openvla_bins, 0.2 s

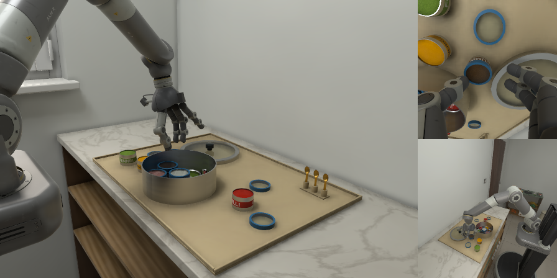R -111 2 1110, 18 96 23, 48 -29 83, 65, tips 0 -46 177, 30 43 178, 0 42 178, -30 125 157. Base. Camera 1300, 1 -95 -32

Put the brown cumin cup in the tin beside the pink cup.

121 139 121 106 134 106 107 128 129 127 128 128 128 128 128 128 128 128 128 128 128 128
